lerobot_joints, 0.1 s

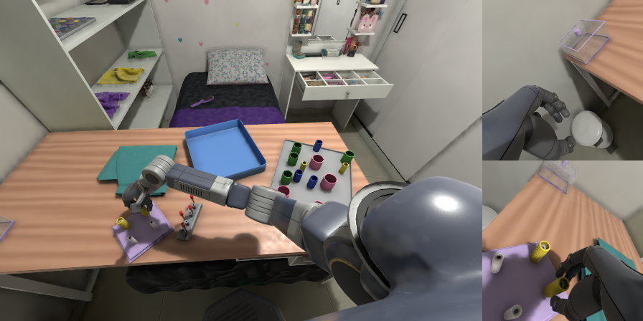R joints -7 47 -47 61 41 -58 -9, 536 138 57, -3 5 -100, 57 82 3, 27, tips 14 26 124, 24 70 126, 6 67 125, -10 42 58, -22 41 53. L joints 86 26 -44 118 10 -100 18, 342 495 166, 0 0 -100, -61 -80 0, 29, tips 14 -25 124, 24 -69 125, 6 -69 125, -10 -40 66, -21 -39 60. Torso joints 656. Base. Head -26 49. Camera 104 -33 665, 59 -29 -75, -44 -90 0
{"right_j1.pos": -6.9, "right_j2.pos": 46.9, "right_j3.pos": -46.7, "right_j4.pos": 61.0, "right_j5.pos": 41.1, "right_j6.pos": -58.2, "right_j7.pos": -9.3, "right_grip.pos": 28, "right_thumb_x.pos": 14.4, "right_thumb_y.pos": 26.0, "right_thumb_z.pos": 124.3, "right_index_x.pos": 23.8, "right_index_y.pos": 69.6, "right_index_z.pos": 125.6, "right_middle_x.pos": 5.7, "right_middle_y.pos": 67.0, "right_middle_z.pos": 124.8, "right_ring_x.pos": -10.4, "right_ring_y.pos": 42.0, "right_ring_z.pos": 57.6, "right_little_x.pos": -21.8, "right_little_y.pos": 40.8, "right_little_z.pos": 52.6, "left_j1.pos": 85.6, "left_j2.pos": 26.1, "left_j3.pos": -43.5, "left_j4.pos": 117.8, "left_j5.pos": 9.8, "left_j6.pos": -100.0, "left_j7.pos": 18.5, "left_grip.pos": 30, "left_thumb_x.pos": 14.4, "left_thumb_y.pos": -24.6, "left_thumb_z.pos": 123.9, "left_index_x.pos": 23.6, "left_index_y.pos": -69.0, "left_index_z.pos": 125.1, "left_middle_x.pos": 6.0, "left_middle_y.pos": -68.7, "left_middle_z.pos": 125.4, "left_ring_x.pos": -9.7, "left_ring_y.pos": -40.3, "left_ring_z.pos": 66.1, "left_little_x.pos": -20.9, "left_little_y.pos": -38.7, "left_little_z.pos": 59.7, "t1.pos": 656.2, "forward.pos": 0.0, "left.pos": 0.0, "turn_left.pos": 0.0, "pan.pos": -26.3, "tilt.pos": 48.6}

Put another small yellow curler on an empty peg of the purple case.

{"right_j1.pos": -6.8, "right_j2.pos": 46.9, "right_j3.pos": -46.7, "right_j4.pos": 61.1, "right_j5.pos": 41.1, "right_j6.pos": -58.3, "right_j7.pos": -9.3, "right_grip.pos": 33, "right_thumb_x.pos": 15.0, "right_thumb_y.pos": 23.8, "right_thumb_z.pos": 124.3, "right_index_x.pos": 23.7, "right_index_y.pos": 70.0, "right_index_z.pos": 125.6, "right_middle_x.pos": 5.6, "right_middle_y.pos": 69.4, "right_middle_z.pos": 125.3, "right_ring_x.pos": -10.4, "right_ring_y.pos": 41.2, "right_ring_z.pos": 63.0, "right_little_x.pos": -21.4, "right_little_y.pos": 39.4, "right_little_z.pos": 56.9, "left_j1.pos": 85.6, "left_j2.pos": 26.1, "left_j3.pos": -43.5, "left_j4.pos": 117.8, "left_j5.pos": 9.8, "left_j6.pos": -100.0, "left_j7.pos": 18.5, "left_grip.pos": 30, "left_thumb_x.pos": 14.4, "left_thumb_y.pos": -24.8, "left_thumb_z.pos": 123.9, "left_index_x.pos": 23.6, "left_index_y.pos": -69.0, "left_index_z.pos": 125.1, "left_middle_x.pos": 6.0, "left_middle_y.pos": -68.8, "left_middle_z.pos": 125.4, "left_ring_x.pos": -9.7, "left_ring_y.pos": -40.3, "left_ring_z.pos": 65.8, "left_little_x.pos": -20.7, "left_little_y.pos": -38.6, "left_little_z.pos": 59.6, "t1.pos": 656.2, "forward.pos": 0.0, "left.pos": 0.1, "turn_left.pos": 0.0, "pan.pos": -26.2, "tilt.pos": 48.6}
